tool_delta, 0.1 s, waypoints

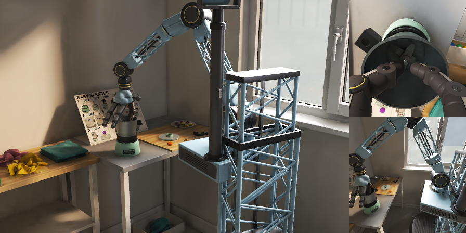R -257 600 2058, 0 100 0, -60 0 -80, 8, tips 0 -17 176, 30 124 157, 0 14 178, -30 124 157. Base. Camera 776, 0 27 96, 100 0 0

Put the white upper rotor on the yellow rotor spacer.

R500500496500500500502t500500500i500501500m500501500r500500501 B500500500
